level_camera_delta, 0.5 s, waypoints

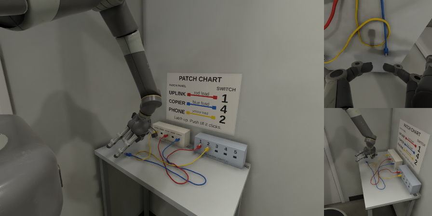R -145 355 710, -36 89 29, -62 0 -79, 25, tips 0 -25 158, 30 124 157, 0 23 160, -30 125 157. Camera 421, 0 23 97, 100 -1 0

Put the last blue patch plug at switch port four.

R488523476495483499500t500500500i500500500m500500500r500500500
